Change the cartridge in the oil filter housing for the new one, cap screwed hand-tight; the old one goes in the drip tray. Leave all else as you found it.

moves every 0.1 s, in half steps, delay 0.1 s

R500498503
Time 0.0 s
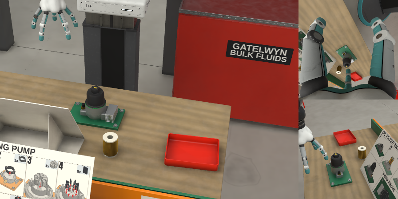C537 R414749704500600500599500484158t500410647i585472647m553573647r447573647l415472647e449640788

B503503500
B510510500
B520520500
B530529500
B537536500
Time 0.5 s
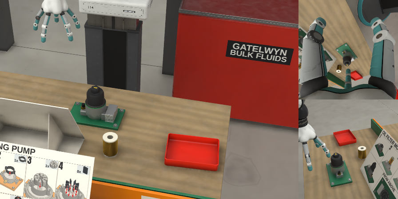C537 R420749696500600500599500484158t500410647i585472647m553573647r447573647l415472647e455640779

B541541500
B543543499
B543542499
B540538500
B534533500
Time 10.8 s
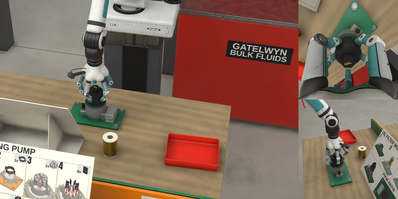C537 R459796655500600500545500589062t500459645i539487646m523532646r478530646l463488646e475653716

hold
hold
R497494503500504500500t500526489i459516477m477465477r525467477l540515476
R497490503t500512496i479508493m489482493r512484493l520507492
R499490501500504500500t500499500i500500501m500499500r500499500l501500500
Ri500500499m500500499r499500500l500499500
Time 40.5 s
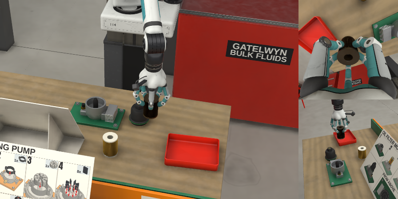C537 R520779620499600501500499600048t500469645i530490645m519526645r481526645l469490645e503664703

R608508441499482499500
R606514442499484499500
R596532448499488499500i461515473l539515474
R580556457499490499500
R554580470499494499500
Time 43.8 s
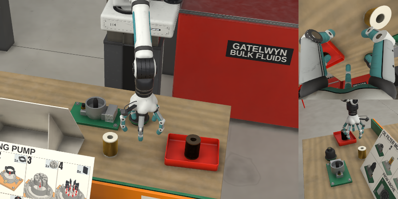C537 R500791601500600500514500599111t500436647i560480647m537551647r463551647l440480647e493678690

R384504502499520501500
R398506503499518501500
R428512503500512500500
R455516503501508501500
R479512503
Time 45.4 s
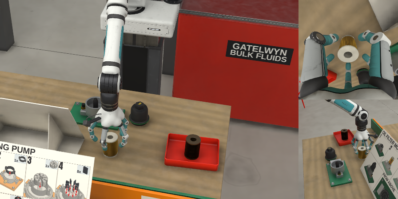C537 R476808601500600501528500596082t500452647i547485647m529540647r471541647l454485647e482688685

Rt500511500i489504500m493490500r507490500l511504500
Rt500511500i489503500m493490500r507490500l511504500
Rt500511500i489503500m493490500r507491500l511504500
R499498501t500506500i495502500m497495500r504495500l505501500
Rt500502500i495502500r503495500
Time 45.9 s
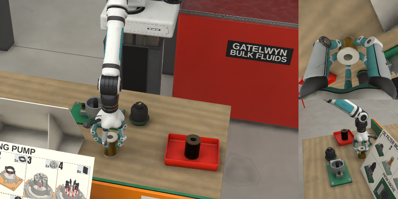C537 R476809601500600500528500596053t500467647i532490647m520528647r480529648l467490647e482688685

Rt500512495i485505493m489485492r511485492l517505493
Rt500523488i471509483m480474482r519473482l530510483
Rt500525487i470510482m479473481r520472480l532510481
Rt500523488i473509484m481475483r519474482l530509483
R497494503t500524487i471510483m479473481r520472480l532510481
R497476503t500525487i470510482r521471479l533510480
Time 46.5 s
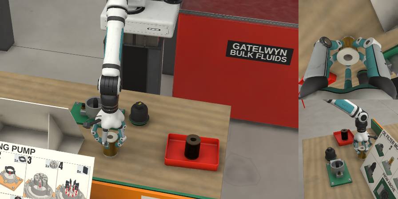C537 R476809601500600500528500596049t500469646i529490645m519526646r481527647l469490646e482688685

R500454503i469510482m478472480l534510480
R498424504t500526486i468510481m477471479r522470478l535510479
R497402508
R490396525
R482406546500502500500
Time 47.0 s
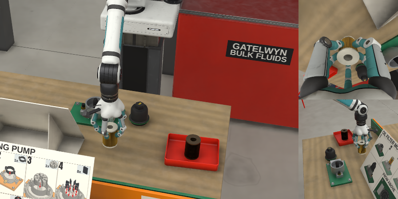C537 R476791602499600500528500596048t500469646i529490645m519526646r481527647l469491646e482675692

R474430572500506500500
R465454596501508499500
R460476611501510499500
R459486615500512500500
R459492615500512500500
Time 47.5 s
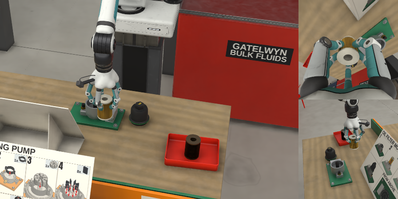C537 R469778622500600500534501594048t500469646i529490645m519526646r481527647l469491646e480659707

R460494614501512499500
R462500607503512500500m476472479l535509479
R467508592501512501500
R478520563501508501500
R488526535501504499500
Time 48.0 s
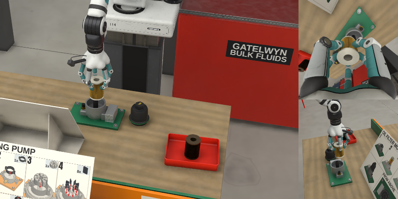C537 R459779653500600499545501589048t500469646i529490645m519526646r480527647l469490646e478647726

R495520512501502499500
hold
R500498503501500501500
hold
hold
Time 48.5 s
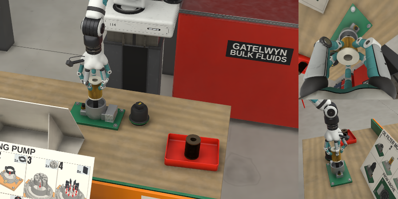C537 R458782655500600500546500589048t500469646i529490645m519526646r480527647l469490646e477648725

R497508500
R496518501
R497524503
R499526501
R499532501
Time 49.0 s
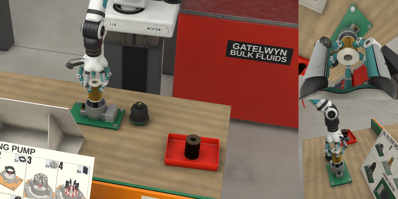C537 R458786655500600501546500589048t500469646i529490645m519526646r480527647l469490646e476650722

R500538503
R499540501
R497536503i469510482m476473479r523470477
R497528503
R500520503
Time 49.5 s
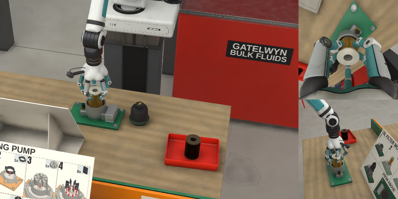C537 R458797655500600501546499589049t500469646i529491645m519526646r480527647l469490646e474654715

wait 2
R500504503i468510481m475472478r523469476l536510478
hold
Rt500521490i475507487m480478485r519475484l529508485
R500502503t500507497i491503496m493492496r507491496l511503496
R500498503t500499500i500500501m500500501r500500501l500500501
Ri501500500m500501500r500501500l499500500
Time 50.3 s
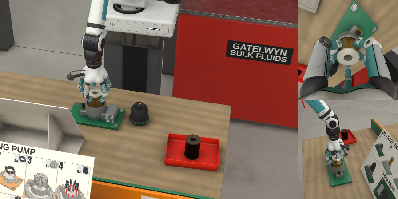C537 R458798655500600500546500589051t500467646i530490646m520527646r480528647l468490646e474654715

hold
Rt500500499i500500499m500500499r500500499l500500499
R500496503t500498500i502499500m501502500r499501500l498499500
R500480503t500493500i507498500m504505500r496505500l494497500
R500458503t500489500i511496500m506509500r494508499l490496500
R504434502t500488500i512496500m507509500r493509499l489496500
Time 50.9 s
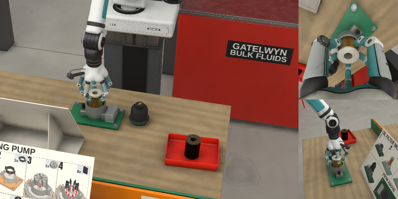C537 R458795655500600500546500589061t500462646i535489646m523531646r477531647l463488646e475654716

R515426502500496500500t500489500i512496500m507509500r494509500l489496500
R541442498500488500500t500489500i511496500m506509500r494509500l489496500
R567468496500482500500t500489500i511496500m507509500r494509500l489496500
R591492493500476500500t500489500i511496500m507510500r493509500l489497500
R608504492501472499500t500489500i511496500m507510500r493509500l489497500
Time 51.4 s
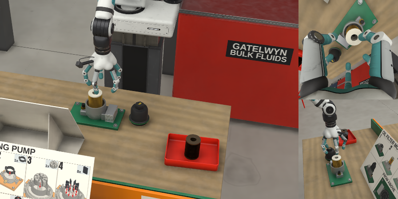C537 R472782654499600500535500594100t500442646i555482646m534547647r466546646l445482646e482647725

R615512491500470497500t500489500i511497500m507510500r493510500l489497500
R614516492499472499500t500491500i509497500r494508500l491497500
R601526495499474499500m503504500l495498500
R582536496499478499500
R550540498500486497500m501501500
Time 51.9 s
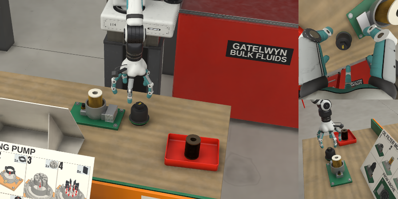C537 R500788651499600500510500599124t500430646i566478646m541556647r459557647l433478647e493650719

R521536500
R504520502
hold
hold
R499498501
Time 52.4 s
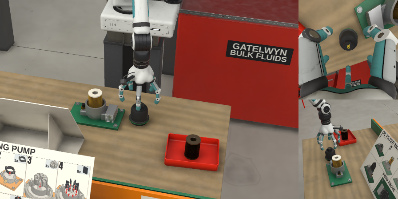C537 R503793651500600500508500600125t500429646i567478646m541557647r459557647l433478647e494653716

R499502501t500503500i498501500m499499500r501499500l502500500
R497520503t500506500i494502500m497496500r503496500l505502500
R498540504t500509500i491503500m495493500r505493500l508503500
R498560504t500510500i490503500m494492500r506491500l510503500
R498570504t500508500i489504500m494491500r507491500l510503500
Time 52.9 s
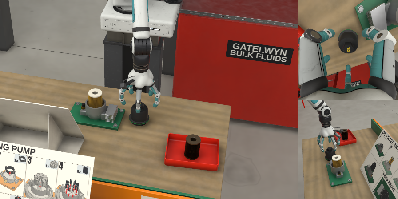C537 R503802651500600500508500600109t500439646i558481646m537551647r463551647l441481647e495657710

R498560504t500505500i489504500m493491500r507491500l511503500
R497542503t500504500i489504500m493491500r507491500l511504500
R497520503t500506500i489503500m493491500r507491500l511504500
Rt500508500i489503500m493491500r507491500l511504500
Rt500510500i490503500m493490500r507490500l511504500
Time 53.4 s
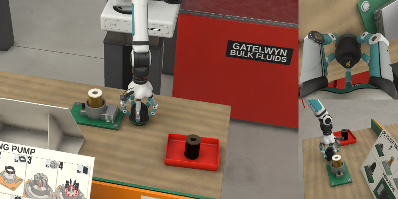C537 R503812651500600500508500600080t500448646i542486646m527537647r473537647l457486647e496662704

Rt500510500i496502500m497496500r503496500l505502500
Rt500511500i501500500m497496500l501500500
Rt500502499i494502498m496494498r504494498l507502498
Rt500510496i478507492m486481491r514481491l523507491
Rt500523490i463512481m477468480r523468480l538512480
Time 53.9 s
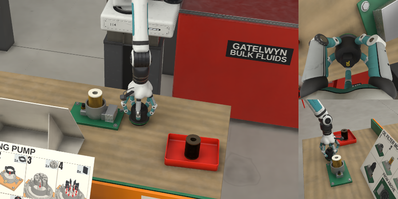C537 R503812651500600500508500600065t500458646i538487646m524532646r477532646l461487647e496662704

Rt500531486i456515473m473464473r527464473l545516472
Rt500530486r527465475l544516473
R499494501
R499478501
R500456503m472465474
R498428504
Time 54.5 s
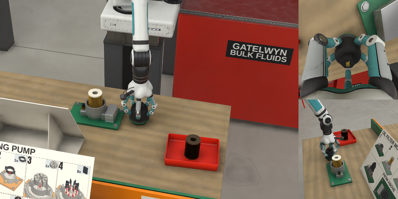C537 R503809651500600500508500600063t500459645i537487646m523531646r477531646l462487646e496659707

R497406503
R493392501
R486390502500504500500
R463402504501510501500
R439420507501514501500
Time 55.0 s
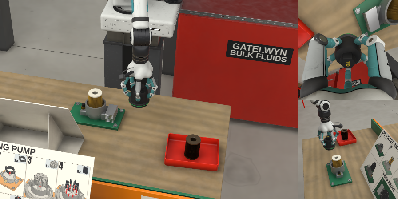C537 R502786651500600499509501600063t500460645i537487646m523531646r477531646l462487646e493649721

R412446510500520500500
R393470510500526500500
R385484512501530499500
R385492510500530500500
R393500510500528503500
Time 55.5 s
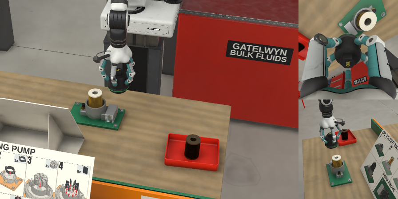C537 R475773654501600500532500595063t500460645i537487646m523531646r477531646l462487646e483644731

R409508509501522501500
R440518508501514501500
R469526504500508503500
R489518502
hold
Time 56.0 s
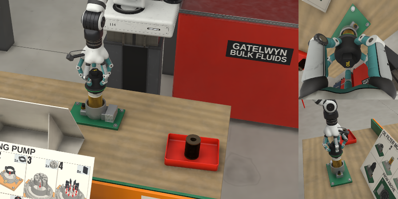C537 R458777655500600500546500589063t500460645i537487646m523531646r477531646l462487646e478646728

hold
hold
R500510503
R500522503
R500530503
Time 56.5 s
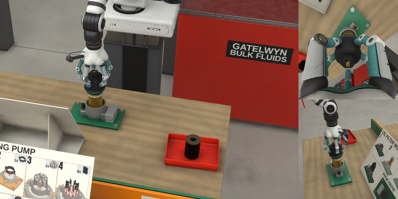C537 R458779655499600500546500589063t500460645i537487646m523531646r477531646l462487646e478647726

R500532503
R498536504
R498538504t500528487i457515473m471466473
R500538503
R500536503
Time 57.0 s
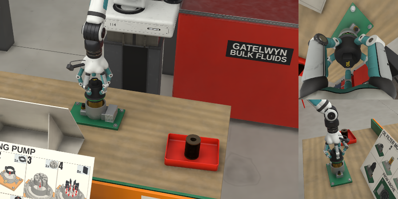C537 R458789655499600500546500589063t500460645i537487646m523531646r477531646l462487646e476651720

R500528503
R499518501
R499508501
R499502501
hold
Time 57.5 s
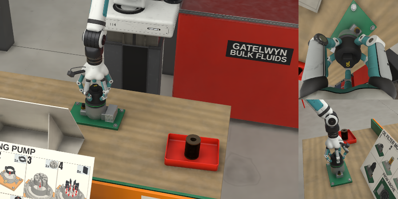C537 R459795655500600500546500589063t500460645i537488646m523531646r477531646l462487646e475653717

hold
R499502501500524500500
R499502501500550500500
R499502501500576500500
R499502501500594500500
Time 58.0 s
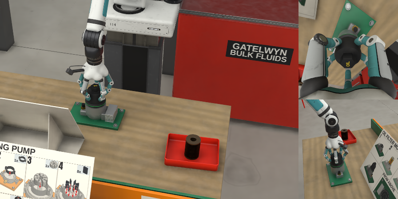C537 R459795655500600500572500569063t500460645i537488646m523531646r477531646l462487646e475653717

R499502501500604500500
R499502501500606500500
R499502501500606500500r528465474
R499502501500606500500
R499502501500606500500
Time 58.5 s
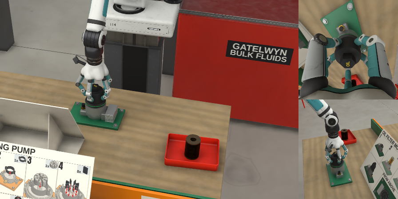C537 R459795655500600500598500480063t500460645i537488646m523531646r477531646l462487646e475653717

R499502501500606500500
R499502501500606500500
R497502503500606500500
R497502503500606500500
R497502503500606500500
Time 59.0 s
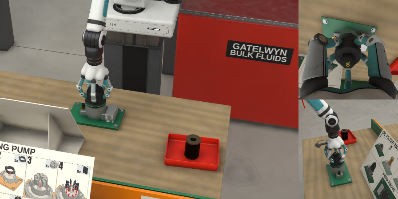C537 R459795655500600500548500412063t500460645i537487646m523531646r477531646l462487646e475653717

R497502503500606500500
R497502503500608500500
R497502503500608500500
R497502503500606500500
R498502504500606500500
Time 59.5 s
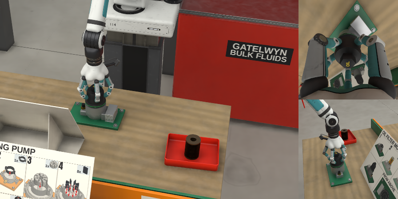C537 R458795655500600500445500416063t500460645i537487646m523531646r477531646l462487646e475653717

R498502504500606500500
R498502504500606500500
R498502504500606500500
R500502503500606500500
R500502503500606500500
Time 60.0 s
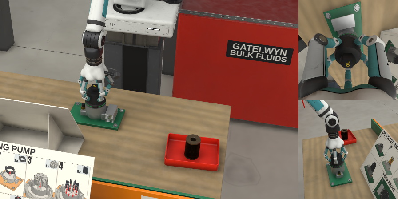C537 R458795655500600500400500499063t500460645i537487645m523531646r477531646l462487646e475653717

R500502503500606500500
R500502503500606500500r529466475
R500502503500606500500
R500502503500606500500
R500502503500606500500
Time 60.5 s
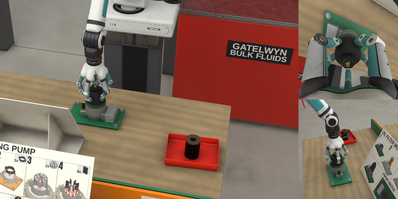C537 R458795655500600500443500582063t500460645i537487645m523531646r477532646l462488646e475653717

R500502503500600500500
R499502501499588501500
R499502501499564501500
R499502501500532500500
hold
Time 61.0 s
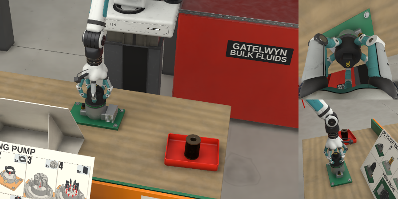C537 R458795655500600500505500600063t500460645i537487645m523531646r477532646l462488646e475653717

hold
R499498501
hold
hold
hold
R500498503
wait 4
R499500501500498500500t500514495i476508490m483481490r516481490l525508490
R499502501t500501500i499500500m500499500r500499500l501500500
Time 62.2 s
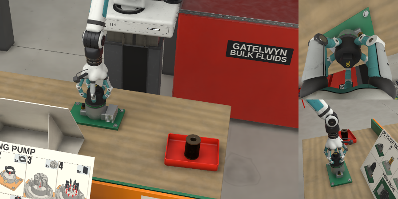C537 R458795655500600500505500600063t500460645i537487646m523531646r477532646l462488646e475653717

R499504501500498500500t500499500i500500501m500500501r500500501l500500501
Ri500499500m500499500r501500500l499500500
R499502501500498500500t500499500m500499500r501500500
R499500501500494500500i500500499m500500499r500500499
R499498501500478500500t500496500i503499499m502502499r499502499l498499499
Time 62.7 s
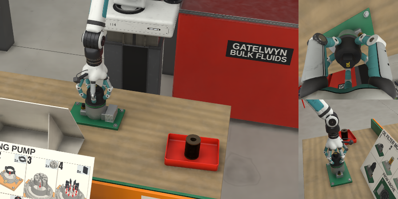C537 R458795655500600500503500600068t500458645i539487646m525533647r475534647l460487646e475653717

R499496501499458499500t500497500i503499500l497499500
R500496503499430499500t500499500r500502500
R500496503499408501500m501501500r499502500
R499496501499398501500t500500501i502499500m501503500r498502500l498500500
R499496501500396500500t500499501i502499501m501503501r498502501
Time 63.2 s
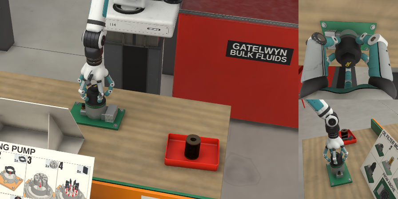C537 R458795655500600500447500585073t500455645i542486646m526535646r474536646l457486646e475653717

R499498501500396500500t500498501i502500501
R500500503500396500500
R500500503501396499500i501500500
R500498503501396499500
R499498501500396500500t500499500
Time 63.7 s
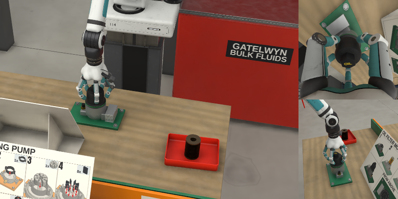C537 R459795655500600500400500494078t500454646i545485647m528538647r472538647l456486646e475653717

R497498503499396499500
R498498504499394499500
R500498503500394500500
R499498501500396500500
R499500501500396500500
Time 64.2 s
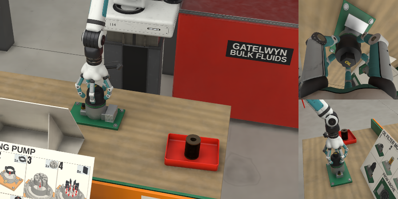C537 R458795655500600500450500414079t500453646i545485647m527538647r472538647l456486646e475653717

R499500501500396500500
R500498503500396500500
R500498503500396500500
R500498503500396500500
R499498501500396500500
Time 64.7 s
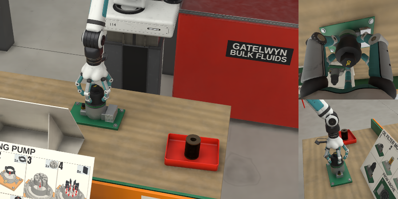C537 R458795655500600500534500406079t500453646i545485647m527538647r472538647l456486646e475653717

R499498501500396500500
R500500503500396500500
R500500503500394500500
R500498503500410500500
R499498501500450500500
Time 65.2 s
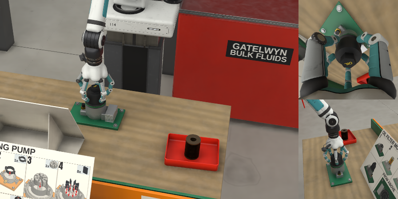C537 R458795655500600500598500481079t500453646i545485647m527538647r472538647l456486646e475653717

hold
hold
Ri499500500m499499500r501499500l501500500
R500498503499504499500t500504500i496501500m497496500r503496500l504501500
R500498503499506499500t500507500i492503500m497496500r503496500
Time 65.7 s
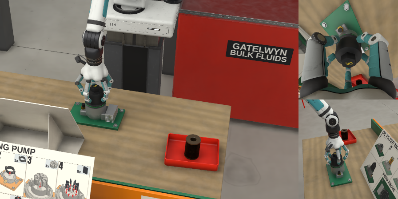C537 R458795655500600500599500487076t500454646i544486647m527537647r473537647l457486646e475653717

R497498503500510500500t500509500i495502500m497495500r503496500l504501500
R497498503500522500500t500504500i495502500m497495500r503496500l504501500
R500498503500542500500t500499500i500500499m500499500r503496500l504501500
R500498503500570500500t500498500r500500499l504501501
R500500503500592500500t500508498i489504497m493491497r506492497l508503498
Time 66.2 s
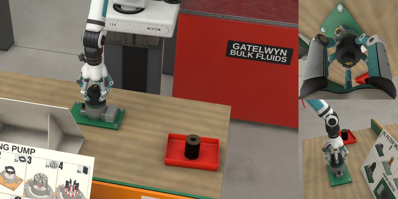C537 R458795655500600500590500456068t500457647i541487646m525534647r476534647l461487647e475653717

R499500501500602500500t500522492i471510489m482476488r517476488l526509489
R499500501500604500500t500533485i458514477m473464476r525465477l540513476
R499498501500604500500t500534483i456514473m472462472r527462473l543514473
R499498501500604500500m473463473
R499498501500606500500t500533484i457513475r526464475l541513475
